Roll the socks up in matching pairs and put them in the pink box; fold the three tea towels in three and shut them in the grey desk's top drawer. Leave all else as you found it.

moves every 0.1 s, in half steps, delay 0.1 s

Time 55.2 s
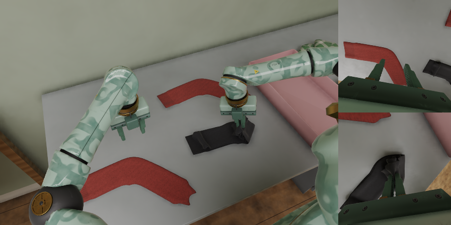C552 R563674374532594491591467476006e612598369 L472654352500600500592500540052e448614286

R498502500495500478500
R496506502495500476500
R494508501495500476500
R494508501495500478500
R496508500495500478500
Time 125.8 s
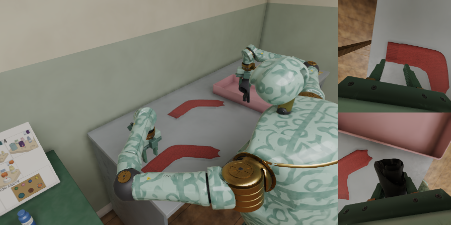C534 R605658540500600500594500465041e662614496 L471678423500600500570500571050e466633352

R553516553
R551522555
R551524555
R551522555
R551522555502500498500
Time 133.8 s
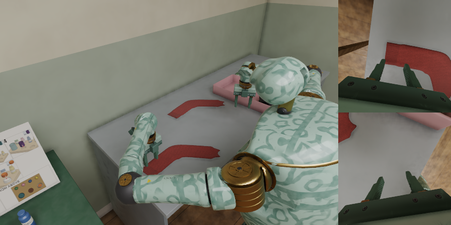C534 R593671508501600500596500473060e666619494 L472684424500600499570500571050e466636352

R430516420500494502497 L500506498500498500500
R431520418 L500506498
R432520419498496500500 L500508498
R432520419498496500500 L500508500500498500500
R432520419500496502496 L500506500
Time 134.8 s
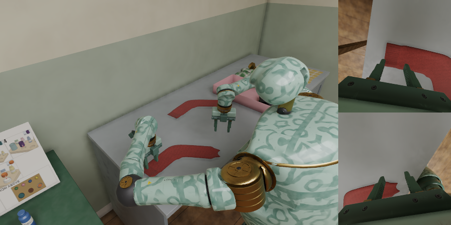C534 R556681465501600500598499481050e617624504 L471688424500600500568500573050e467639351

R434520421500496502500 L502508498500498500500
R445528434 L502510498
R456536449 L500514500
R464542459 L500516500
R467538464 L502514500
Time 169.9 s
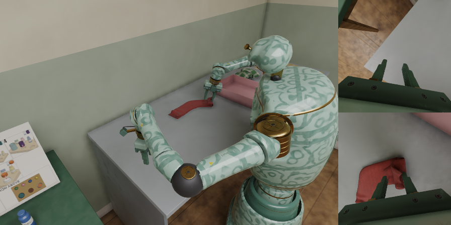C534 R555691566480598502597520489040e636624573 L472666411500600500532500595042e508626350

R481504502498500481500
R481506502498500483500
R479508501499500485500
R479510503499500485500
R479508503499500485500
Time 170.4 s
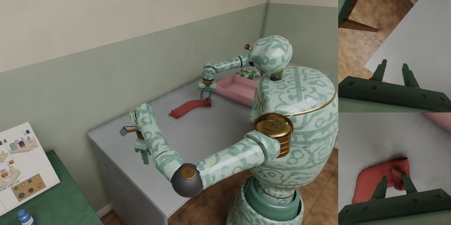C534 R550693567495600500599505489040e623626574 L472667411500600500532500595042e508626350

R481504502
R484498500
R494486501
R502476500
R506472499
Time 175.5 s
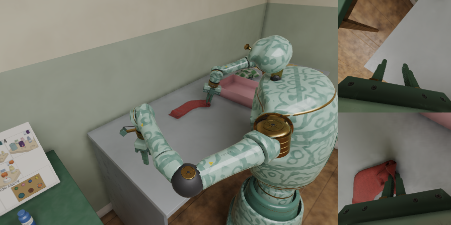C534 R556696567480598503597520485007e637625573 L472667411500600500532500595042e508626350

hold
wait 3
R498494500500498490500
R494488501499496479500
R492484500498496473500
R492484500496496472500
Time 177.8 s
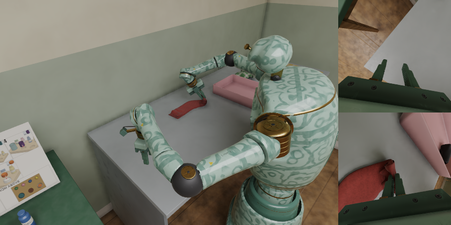C534 R549688567559581502581441502006e583620562 L472667411500600500532500595042e508626350

R485502501503488478500
R485502501503488478500
R485502501503490478500
R482508500501494486500
R477516501
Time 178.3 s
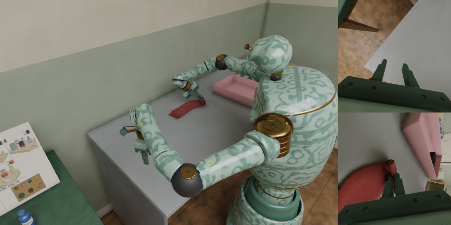C534 R544689567573568509567426508006e569623551 L472667411500600500532500595042e508626350

R477520501500498500500
R479518501
R488510499
hold
hold
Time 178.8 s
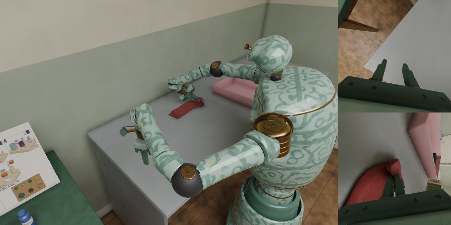C534 R539693567573567510567426509006e564628545 L472667411500600500532500595042e508626350

hold
R504498501500500500510
R506494501500500498515
R506492501
R504492499500500502500
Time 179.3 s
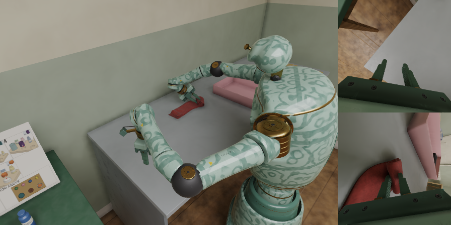C534 R540693567574567510566426509021e564627546 L472667411500600500532500595042e508626350

R494490499499500512500
R482486498497500524500
R476484497495500530500
R478484497495500532506
R488484497495500532500
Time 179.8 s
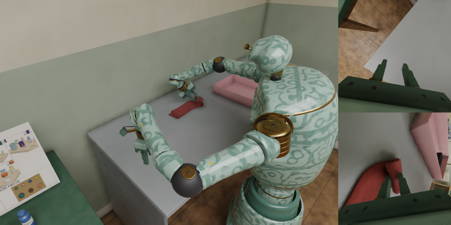C534 R536689567562578508577438510021e571621553 L472667411500600500532500595042e508626350

R500484500494500534506
R508484500496500534500
R510484500496500534507
R508482500494500534500
R508484500494502534500
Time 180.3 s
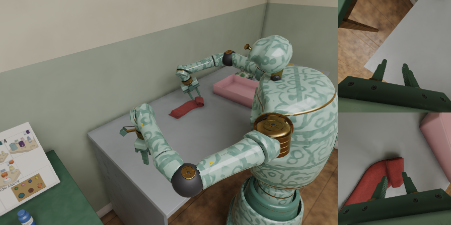C534 R537685567536593506592464512040e590619566 L472667411500600500532499595042e508626350

R512494501495504532500
R516502502497506532500
R518506500497506532500
R518506500497506532500
R518508500497508532500
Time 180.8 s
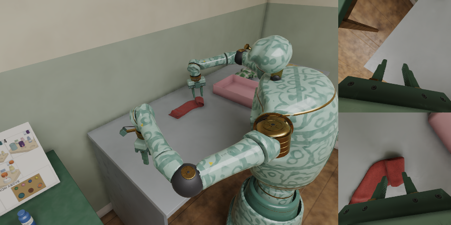C534 R540685567507600502599492510040e610622573 L472667411500600500532499595042e508626350

R518508500497508530500
R518506500497506530500
R518504502497506530500
R512502501497504520500
hold
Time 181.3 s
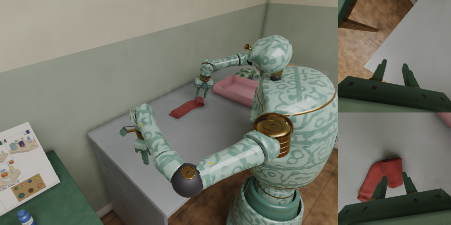C534 R544686568483599500598517504040e626624574 L472667411500600500532499595042e508626350

R500498500
hold
R502498500
R507498504500502500500 B500501502
R516500510 B501502506
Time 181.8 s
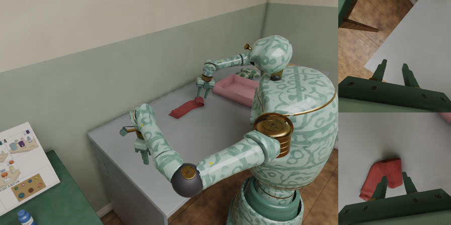C534 R545686568480598500598520503040e628624574 L472667411500600500532500595042e508626350

R527498516500504500500 B502504510
R536498523500506500500 B503506513
R543498526500506500500 B503507516
R551500530500508500500 B503508519
R558500534500508500500 B504509521
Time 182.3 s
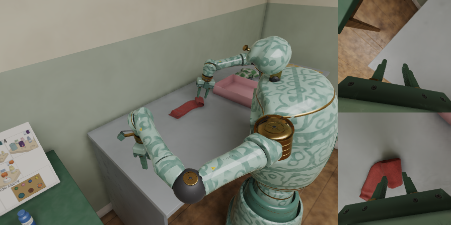C534 R545686568479598500598521503040e629623571 L471667402500600500528500596042e510626341

R559500536500508500500 B504510522
R559498538500510498500 B504510522
R559498536500510498500 B504510522
R557498536500508500500 B504509521
R552500532500508500500 B504508519
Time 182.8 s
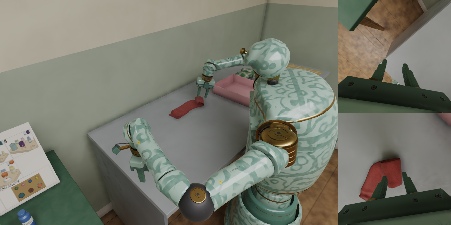C534 R545686568480598500598520502040e628621565 L470667386500600500520500598042e513626329

R545500529500506500500 B503507517
R536500523500506500500 B503506514
R525500516 B502505510
R516500510 B501503506
hold
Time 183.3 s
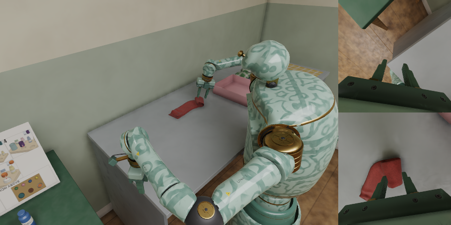C534 R545686568479598500598521503040e627619561 L469667376500600501515499599042e516626322

hold
hold
hold
R502510498501504506497
R504522501500506510495
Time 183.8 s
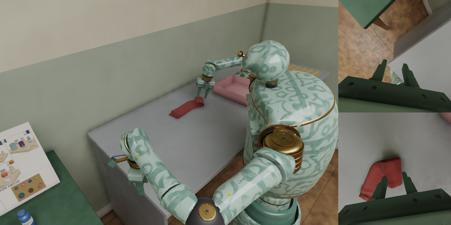C534 R545687568479598500598521503040e627619561 L470667376500600500515500599042e516626322

R506528501499508512500
R504526501499506512500
R502522498500504508500
R502518498
R500516500
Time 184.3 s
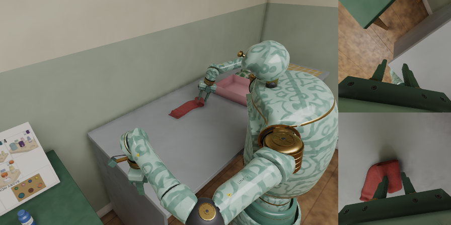C534 R545693568471596501596529498035e631619560 L470667376500600500515500599042e516626322

R500514500
R500510500
R502504500
hold
hold
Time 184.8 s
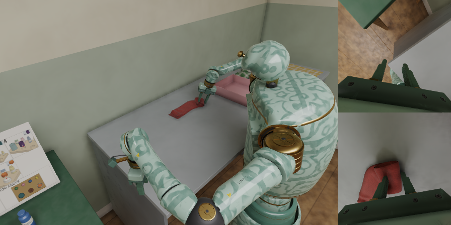C534 R545696568470596501595530498035e630619560 L470667376500600500515500599042e516626322

R498500500499500504496
R496502499500500508492
R496502499499500512500
R496502501500500510494
R494500501501500506500
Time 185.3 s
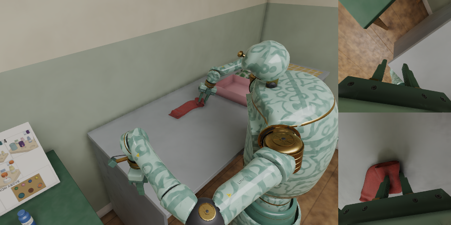C534 R545696568464593501593536498022e632619559 L470667376500600500515500599042e516626322

R494500501502500502494
R494500499
R494500499500500500497
hold
R498500502498500498497
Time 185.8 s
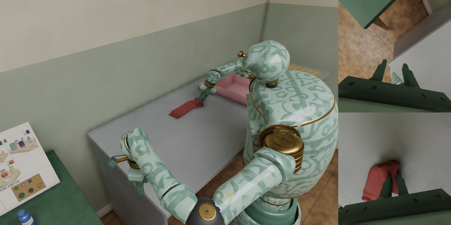C534 R543696568463593501593537498014e631619559 L470667376500600500515500599042e516626322

R498498500499500496500
hold
R498500500500500498500
hold
hold
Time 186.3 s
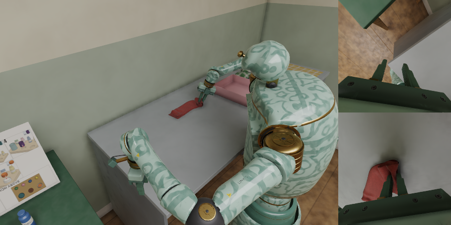C534 R543695568465594501593535497012e630619560 L470667376500600500515500599042e516626322

R500498500501498488494
R498496500501496476494
R496496499501494469500
R494494499501494469500
R496492499501494469500
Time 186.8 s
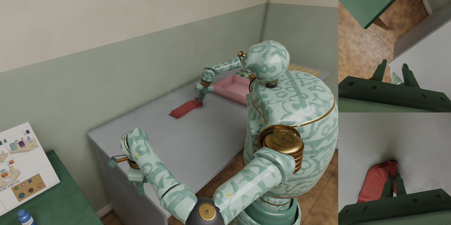C534 R542694568483598500598517501009e622620562 L470667376500600500515500599042e516626322

R496492499501494469500
R496492499501496469500
R496492499501496469500
R496490499501494469500
R497492497503494470500
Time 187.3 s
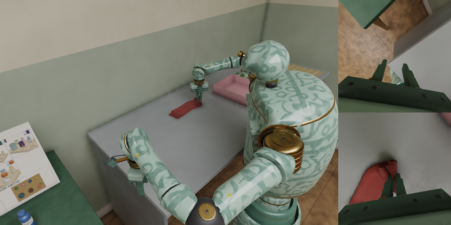C534 R541693567507600500600493505008e610623564 L470667376500600500515500599042e516626322

R497494497502494472500
R497496497504492472500
R496496499504492472500
R496496499504492472500
R496496499504492472500
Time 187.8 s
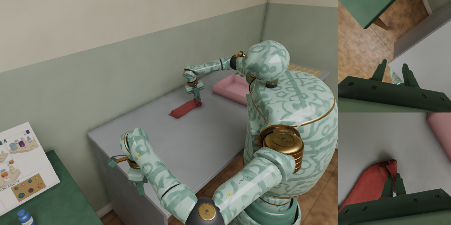C534 R540691567533594505593466511008e593626563 L470667376500600500515500599042e516626322

R497496497506492473500
R497496497506492473500
R495496497504492472500e438486484
R495496497504492472500
R494494499504492472500e436482477
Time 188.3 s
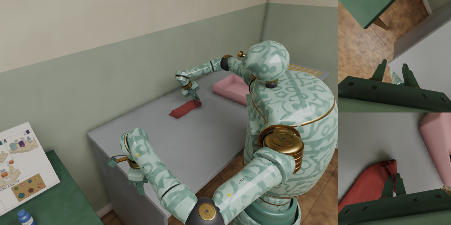C534 R539691566555583512581444516008e578624559 L470667376500600500515500599042e516626322

R496494499504492472500
R494492499506490475500e439482472
R490494498504486481500e449478472
R487496495505480487500e462482477
R487498495504476491500e473494484
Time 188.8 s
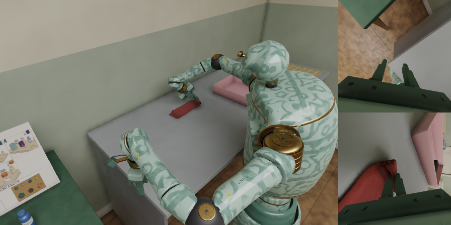C534 R536689566568571520568429520008e566620554 L469667376500600500515500599042e516626322

R487500495504474491500
R483500494502476490500
R483500494502476492500
R481502492501482496500
R481504492500486502500
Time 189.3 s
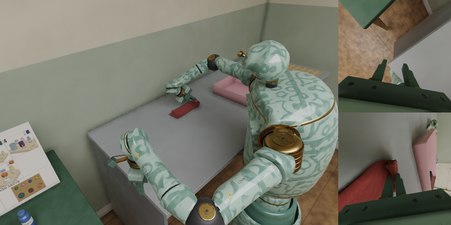C534 R532690564566565537556424532008e559619549 L470667376500600500515500599042e516626322

R479506493497488503500
R481506494497490505500
R481506494497494505500
R483504494496498507500
R491502496
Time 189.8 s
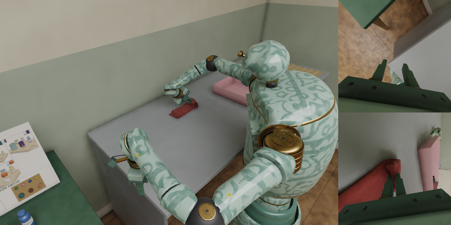C534 R527691562561569540557427538008e557620548 L470667376500600500515500599042e516626322

hold
R500500500
hold
hold
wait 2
R504496501500500500504
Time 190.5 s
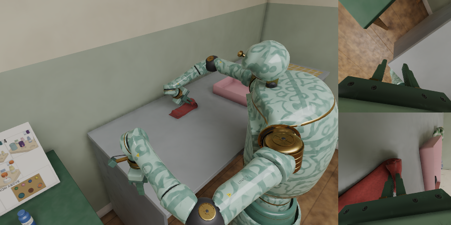C534 R526692562560569540558428538008e557620548 L470667376500600500515500599042e516626322

R506494501500500500515
R505492503
R503492503498500502500
R495490497494500509500
R486486489488500518500
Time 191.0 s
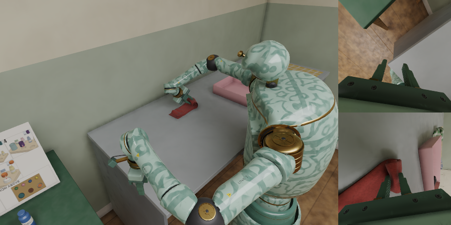C534 R526690563559571539559430539023e559618549 L470667376500600500515500599042e516626322

R481484485484500523500
R481482485484500523506
R490484491484500525500
R500486500482500527511
R507484504481500529500
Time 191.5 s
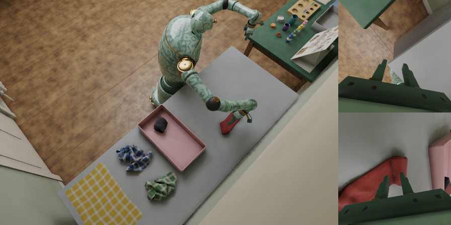C566 R613870395459587472428451451035e567800399 L664850580500600500487499401042e616810633

R491484496519500472507
R493482496519500472500
R493484496519502472500
R488494497517506471500
R484504496515512473500
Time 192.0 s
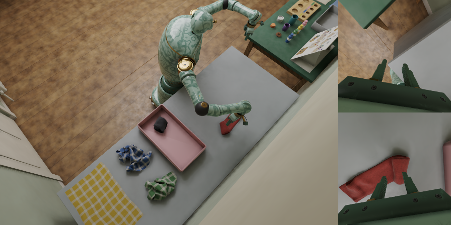C566 R612866394481597487420476446042e553801393 L664850580500600500487499401042e616810633

R483508496515516473500
R483508496515518473500
R481510495515518471500
R483508496515516471500
R483506496515516473500
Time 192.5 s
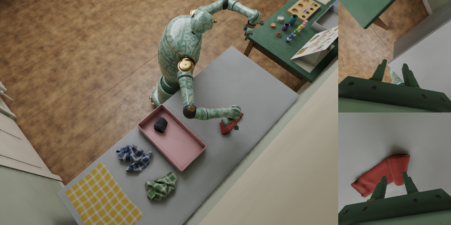C566 R607868392507600502410507458042e531805390 L664850580500600500487500401042e616810633

R484506496513516474500
R490504498509510482500
hold
hold
hold
